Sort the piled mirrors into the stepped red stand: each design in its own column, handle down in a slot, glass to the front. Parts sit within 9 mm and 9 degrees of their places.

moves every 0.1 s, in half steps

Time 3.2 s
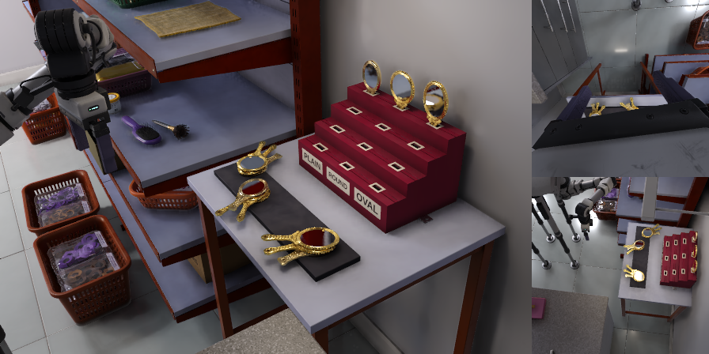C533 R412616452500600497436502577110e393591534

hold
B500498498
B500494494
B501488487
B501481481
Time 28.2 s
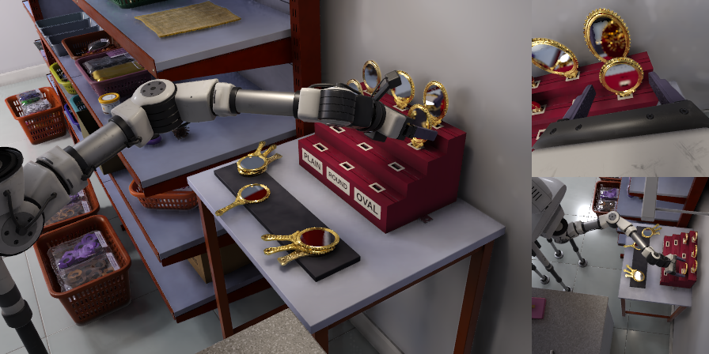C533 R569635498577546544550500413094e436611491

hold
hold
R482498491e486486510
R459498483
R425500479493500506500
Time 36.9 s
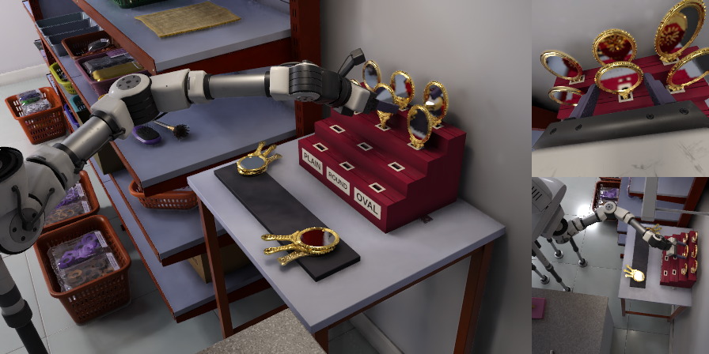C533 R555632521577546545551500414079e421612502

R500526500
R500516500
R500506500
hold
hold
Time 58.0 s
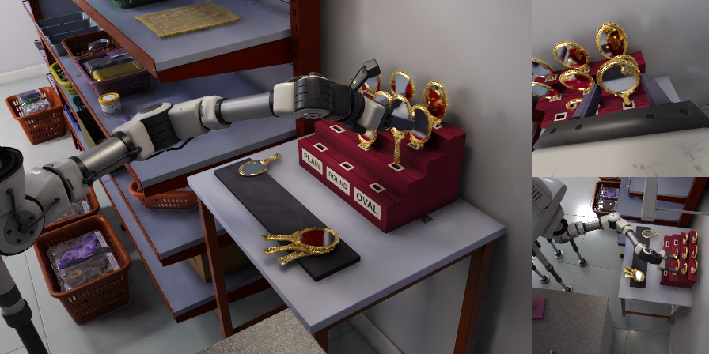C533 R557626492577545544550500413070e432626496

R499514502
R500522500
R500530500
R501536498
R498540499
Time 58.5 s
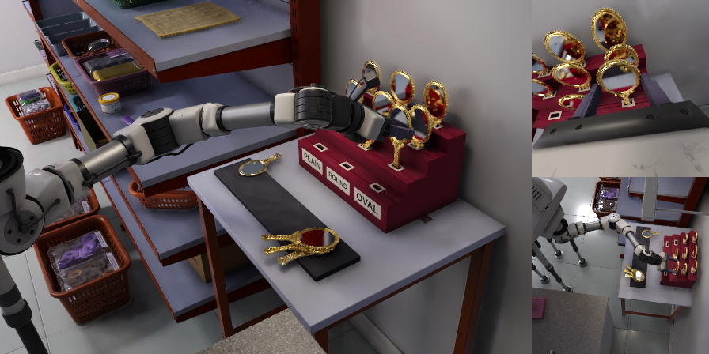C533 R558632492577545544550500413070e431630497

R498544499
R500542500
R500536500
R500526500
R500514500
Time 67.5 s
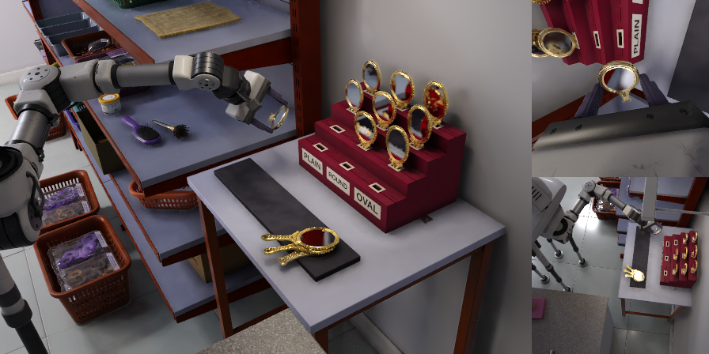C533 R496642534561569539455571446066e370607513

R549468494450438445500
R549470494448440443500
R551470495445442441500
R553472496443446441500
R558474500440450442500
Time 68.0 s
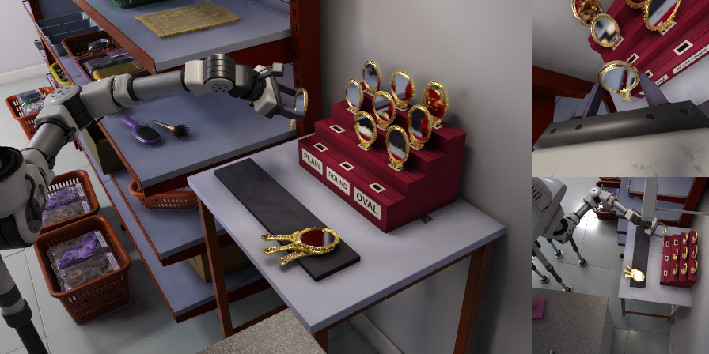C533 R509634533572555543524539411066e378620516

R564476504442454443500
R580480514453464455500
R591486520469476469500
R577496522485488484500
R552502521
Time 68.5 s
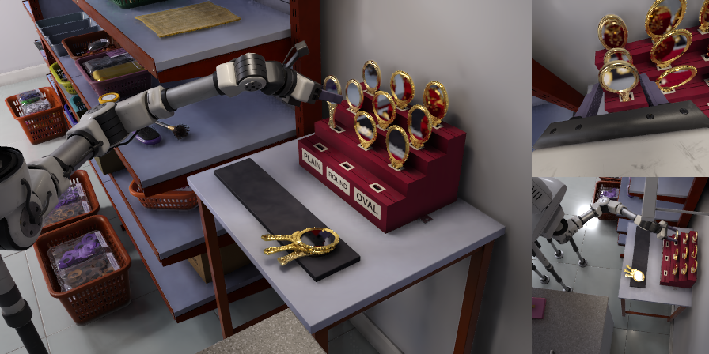C533 R528631538576547545551500414066e397631514

R525502513
R509500505
hold
hold
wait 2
R499508502
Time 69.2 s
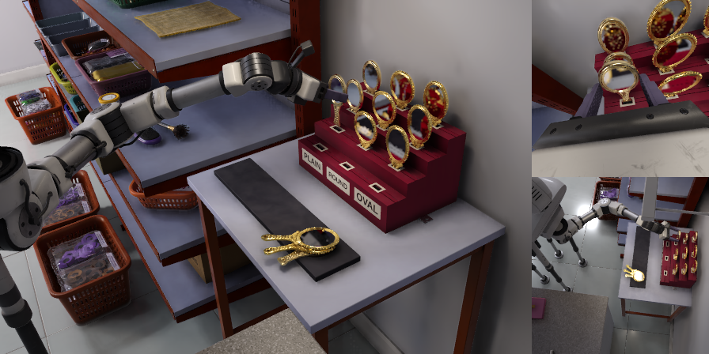C533 R530631539577546545550500414066e399631513

R499516504
R499522502
R500524500
R500526500
R500528500
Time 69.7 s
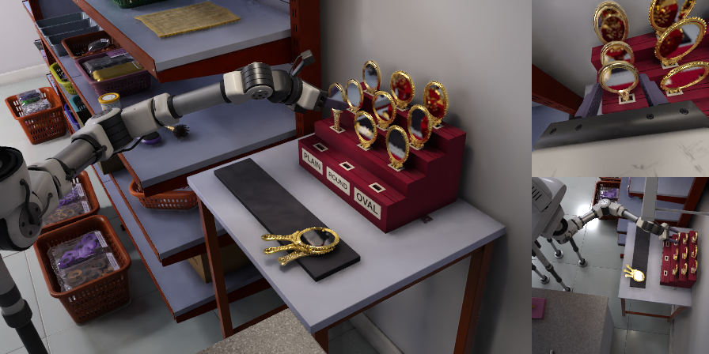C533 R530637540577546545550500414066e399634513

R500530500
R501532498
R499530497
R499528497
R500520500
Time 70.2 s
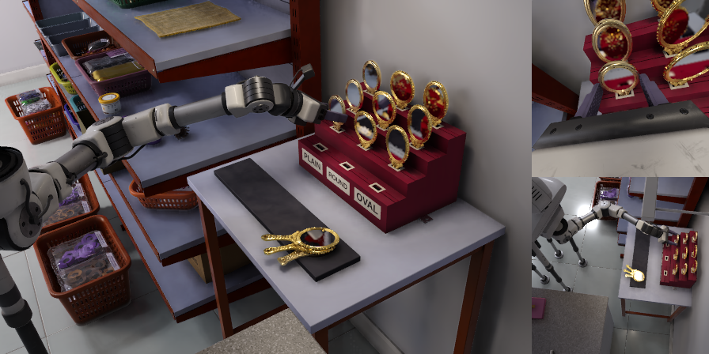C533 R530645539577546545550500414066e398639513

R500514500
hold
R500502500
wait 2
R500500500501500498519
hold
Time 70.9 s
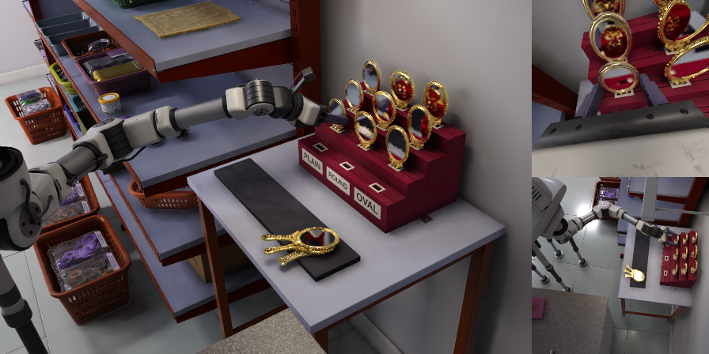C533 R530646539577546545550500414066e398641513

hold
hold
hold
hold
hold
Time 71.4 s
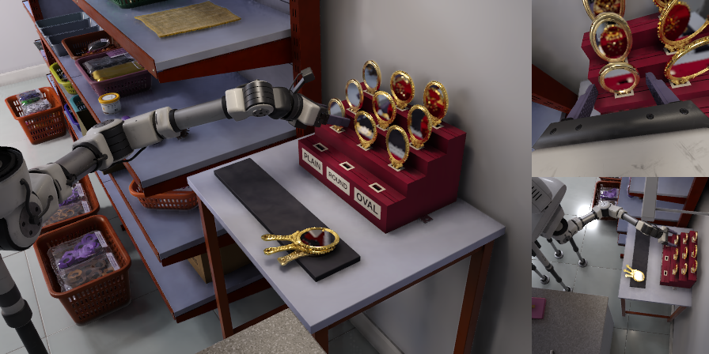C533 R530646539577546545550500414085e398641513

hold
hold
hold
R484498490
R467496475499500502500
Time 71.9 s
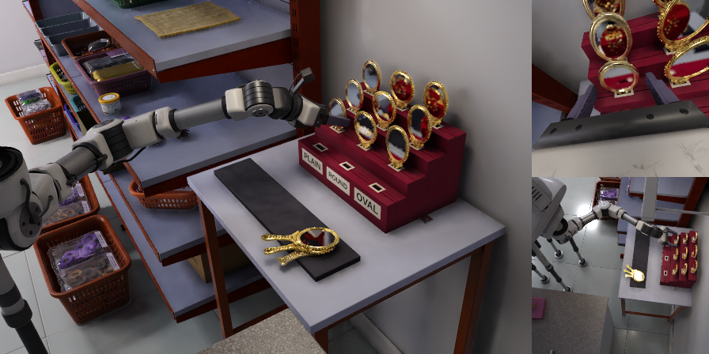C533 R529646539577546545550500414085e397641513

R449494447500502511500
R445496423500502523500e478464509
R453504408501504543500
R464510406500504559500
R477514406499508568500
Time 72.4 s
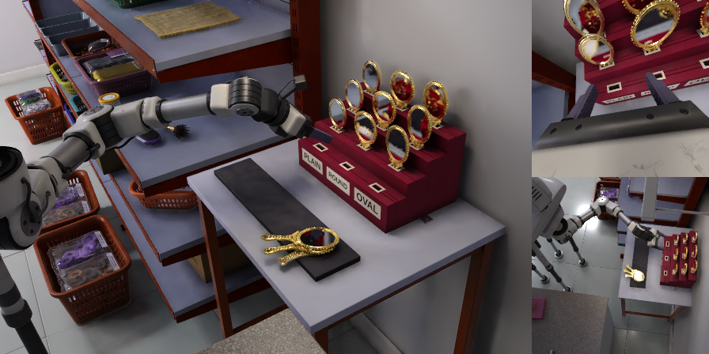C533 R517647520563564543547513412085e395631514

R485514407496510569500
R489514407492512569500
R491514407490514569500
R491514407486516567500
R491514407483516564500e596452435
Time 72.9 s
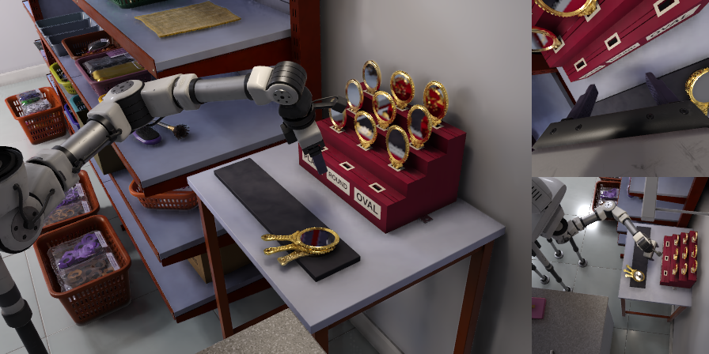C533 R514650496519593532522528407085e420615503

R491516409479516563500e589442426
R492514412477518562500e586444416
R492518410474518561500e587464408
R492522405471516555500e585484408
R493530404475512546500e571500415
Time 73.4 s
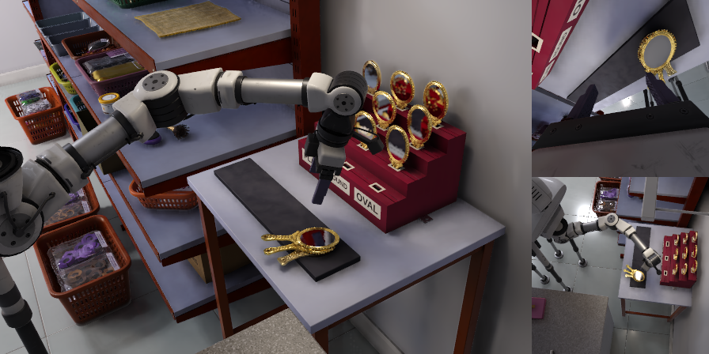C533 R512655472470595513495512401085e442604482

R493536408479510535500e555510431
R493542431488506521500e533512457
R495540462e515510482
R498526487e503504497
R499510496498500499500
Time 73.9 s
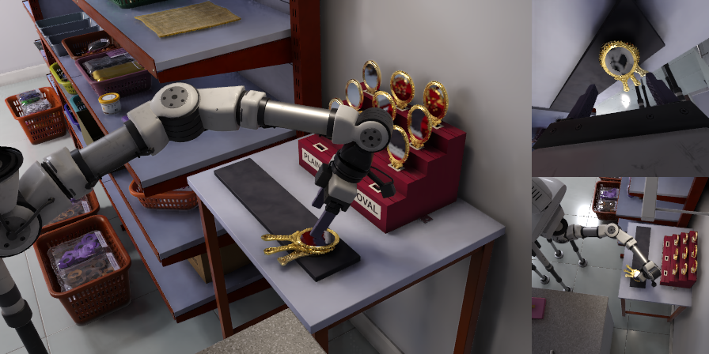C533 R511664457454589506489501401085e450606472

hold
R500500500
hold
hold
R498514499
R495530496501502498500
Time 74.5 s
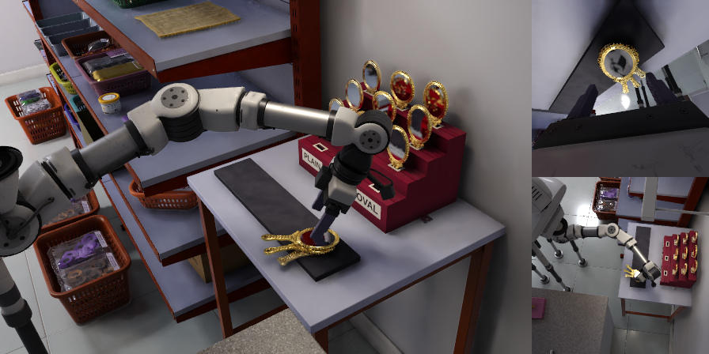C533 R511666457455589505489500401085e450607472

R495542496
R496540499498504499500
R498532499498502499500
R498524499
R500512500
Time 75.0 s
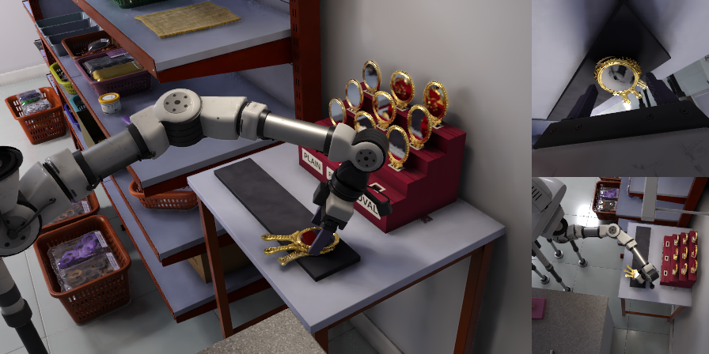C533 R510674456456589505487499401085e449610474

hold
R500500500
hold
R500500500500500500492
hold
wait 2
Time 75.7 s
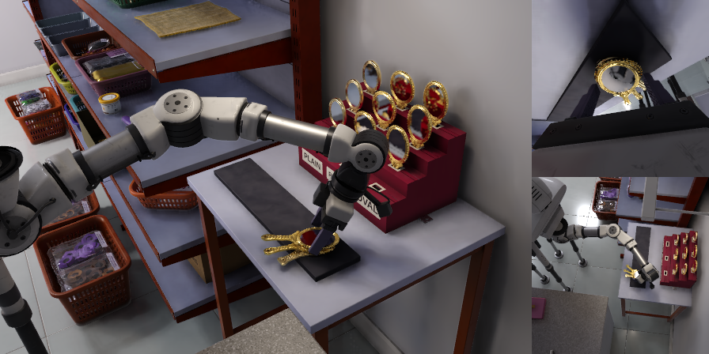C533 R510675457456590505487499401077e449611474

R500500500500500500492
hold
R500500500500500500492
hold
R500500500500500500492
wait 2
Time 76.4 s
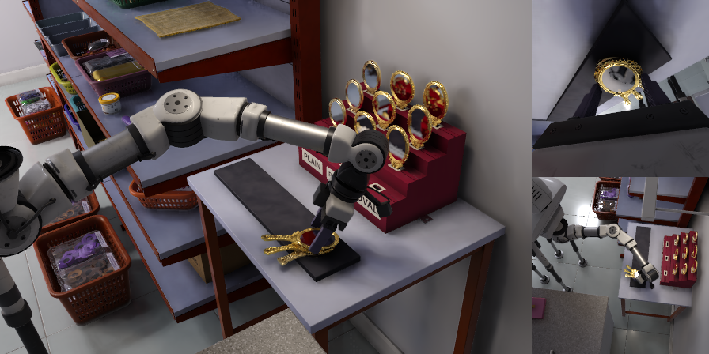C533 R510675457456589505487499401070e449611474

R500484500
R502464501501500498500
R506440507509496488500
R513428511515492476500
R519426518523488460500
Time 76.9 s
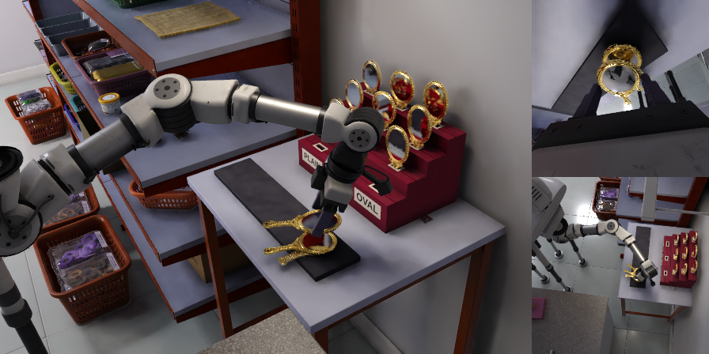C533 R512662458466594511491508401070e446603475

R522434521527484448500
R525444524527482444500e439446539
R527450525524482441500e444482550
R531454526521482437500e449510558
R531452526519482437500e453528559
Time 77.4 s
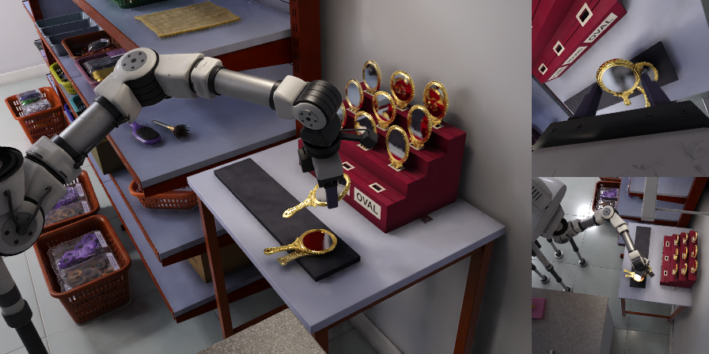C533 R519649465514594531518528406070e432593486

R533452527515482435500e459538555
R534456529511482434500e458528546
R537458533508484433500e454512539
R539460533506488432500e456508533
R543464535503490433500e463520531
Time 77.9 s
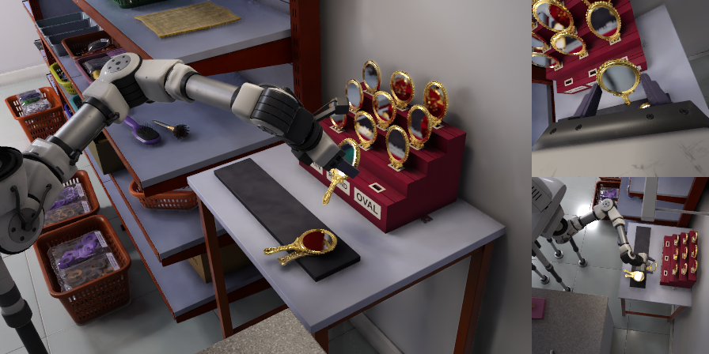C533 R528638473559569543545516412070e421599498

R548468537501494434500
R563474544500496449500
R571482549500498466500
R565494543500498483500
R547502530
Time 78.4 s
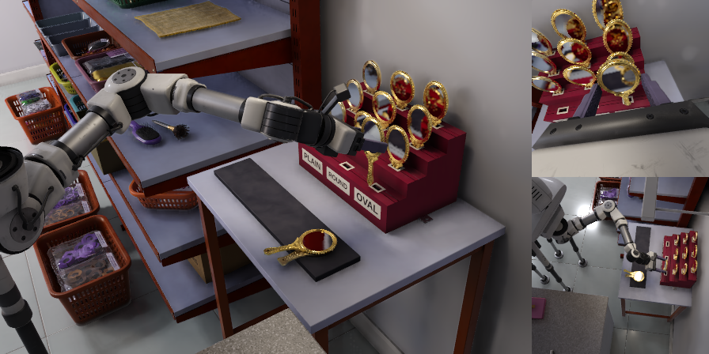C533 R544633483577546545551499414070e420607502

R524502515
R509502505
hold
hold
hold
R502502501501502498500
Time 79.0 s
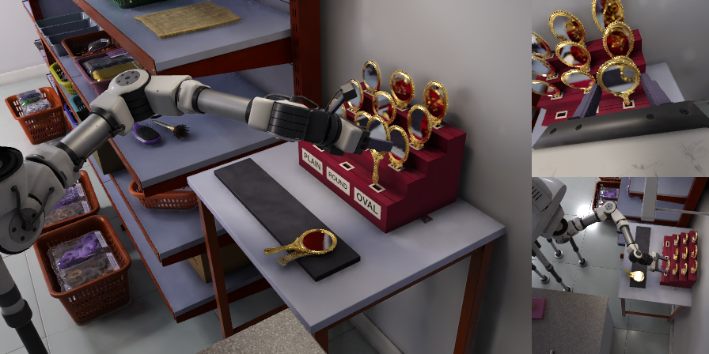C533 R546634485577546545551499414070e422609501

R505508504
R505512504
R504512501500502500500
R503514499
R500520500e499504502
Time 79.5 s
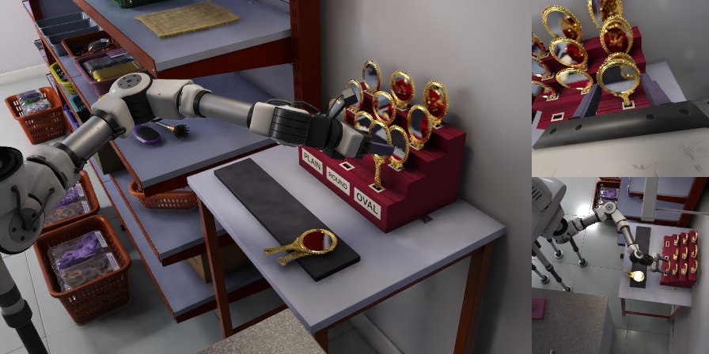C533 R547637485578546544549499413070e422611501

R500528500
R498536499
R498542499
R500544500
R500542500
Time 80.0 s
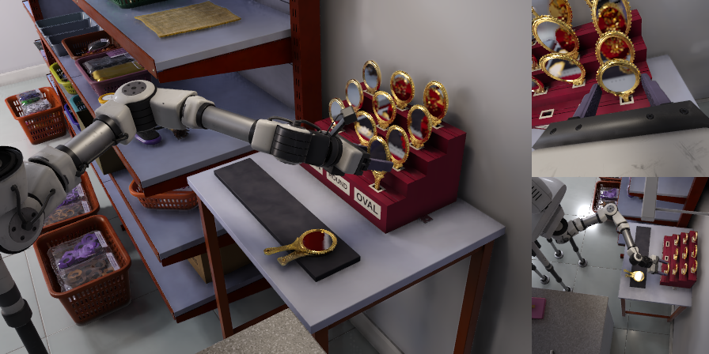C533 R547647485578546544549499413070e422615502

R498538499
R498524499
R500516500
hold
hold
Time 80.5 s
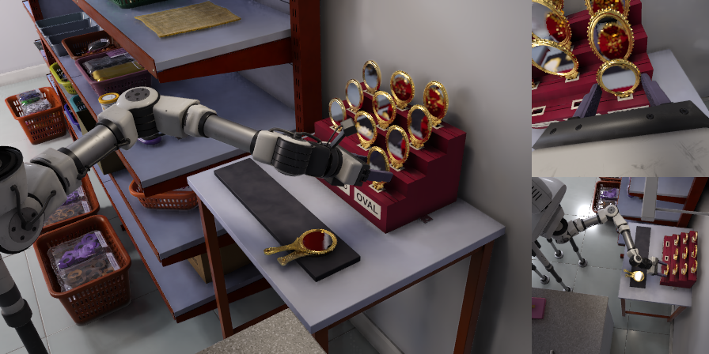C533 R547652485578545544549499413070e422619502

hold
R500500500500500500524
hold
hold
hold
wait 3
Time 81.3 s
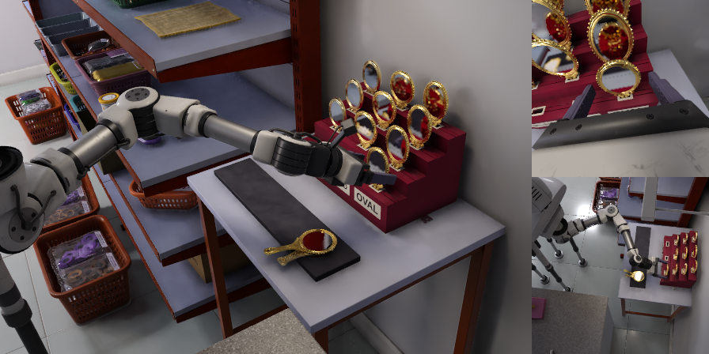C533 R547652485578545544549499413094e422619502

hold
hold
hold
hold
hold
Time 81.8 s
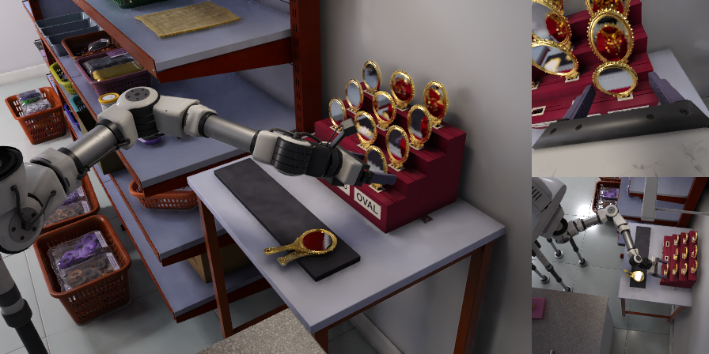C533 R547652485578545544549499413094e422619502

R483498489
R465496479499500504500e482482508
R448494468496500518500
R441498464493500538500
R445502465487502553500
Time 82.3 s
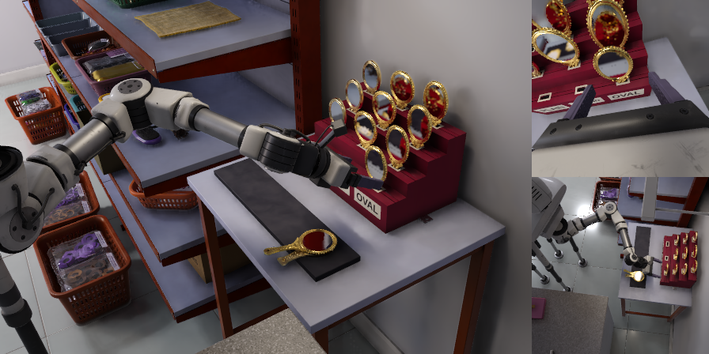C533 R537652480571556542549503413094e420613503

R453504466484502562500
R459506468480504565500
R460508464478506566500
R459510466477506564500
R460512464477508564500
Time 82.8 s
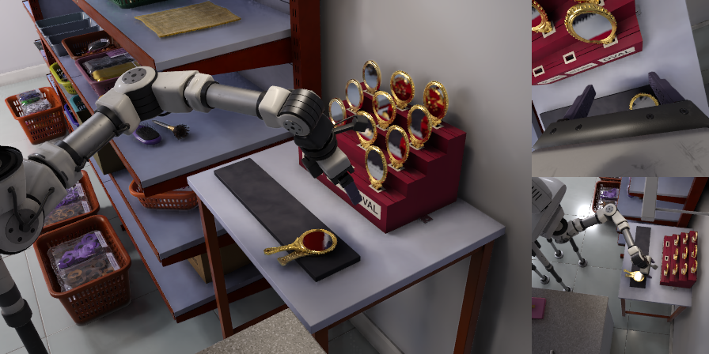C533 R526653471531591527540513409094e428606495

R462514465475508563500
R464514465473508563500
R463518467471508562500e558516447
R463522467470508559500e555510443
R462528465469508555500e548506445
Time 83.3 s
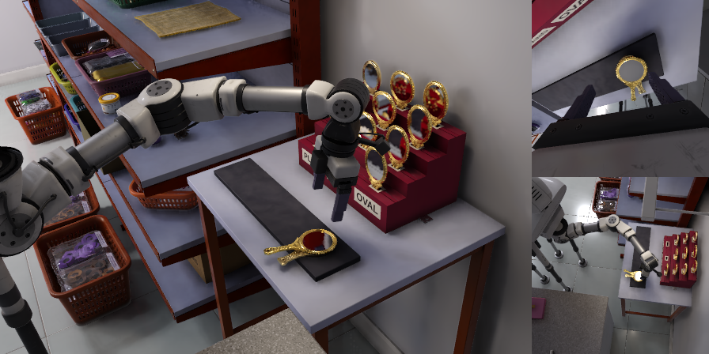C533 R516658462478598502526508404094e442609483

R464532465472506547500e541512453
R473538475483504530500e523510472
R484540486493502514500e509504488
R492526493499500504500e501498498
R499510497
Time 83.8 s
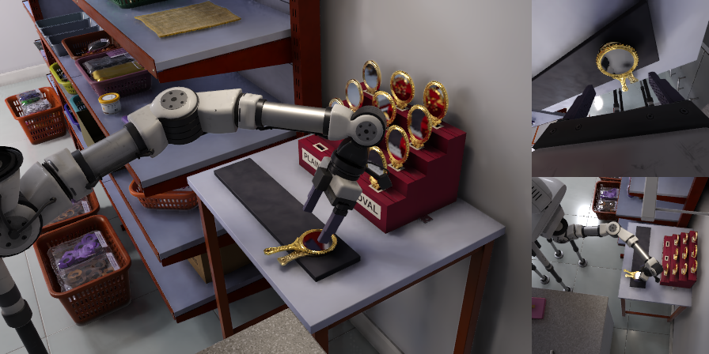C533 R510666456455589490522500402094e448610476

hold
hold
hold
R500516500
R500530500500502500500
R499540502
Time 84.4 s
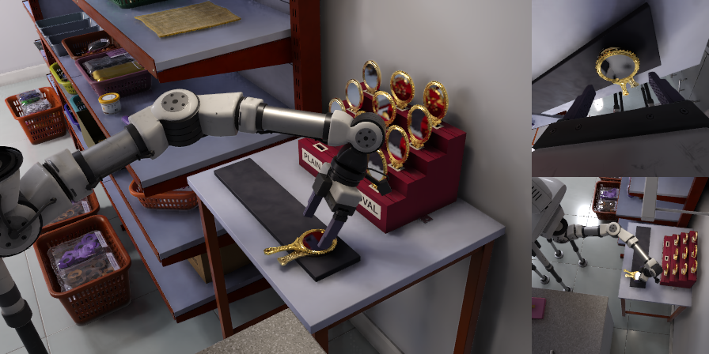C533 R511670456456589490521500402094e448612476

R500538500499502497500
R500532500
R500522500
R498512499
hold
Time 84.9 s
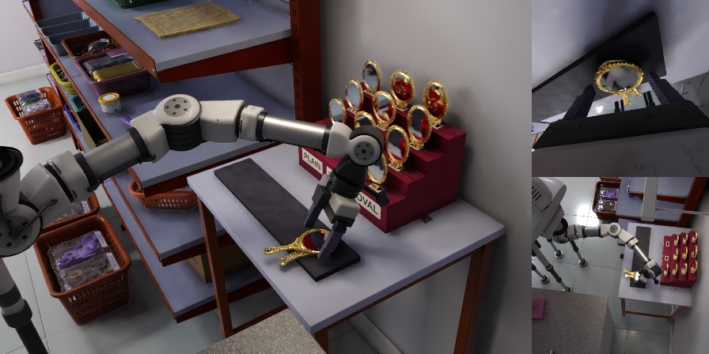C533 R510677456456589490521499402094e448615478

R500500500
hold
R500500500500500500492
hold
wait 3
R500500500500500500492
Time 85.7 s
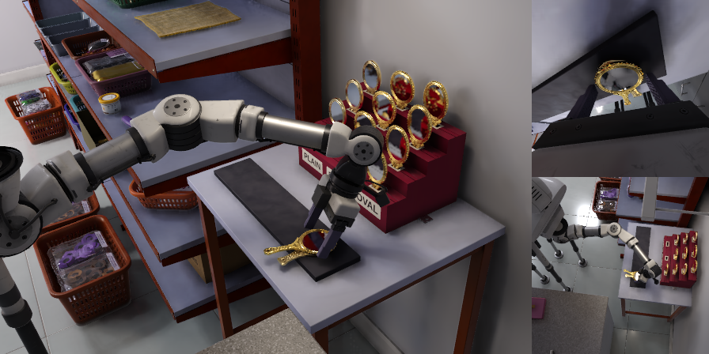C533 R510676456457590490521499402086e448615478

hold
R500500500500500500492
hold
R500500500500500500492
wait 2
R502482501
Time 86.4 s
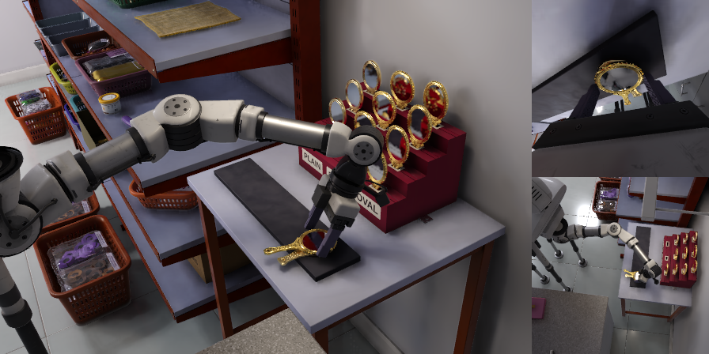C533 R510676456457590490521499402079e448615478

R502460501
R502430507505500493500
R503410516512498483500
R506408530521494467500
R508418537528492453500
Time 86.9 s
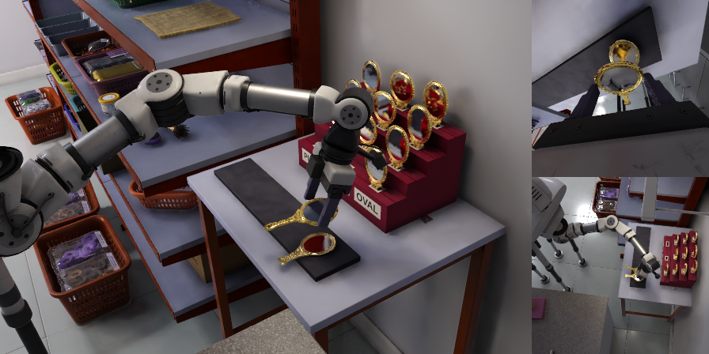C533 R511658460472596499524506403079e442603480

R509432546531492445500e414424549
R509440550529492443500e415460558
R511450557526490441500e418500568
R514456561525490439500e421528571
R515460565525490439500e421532565
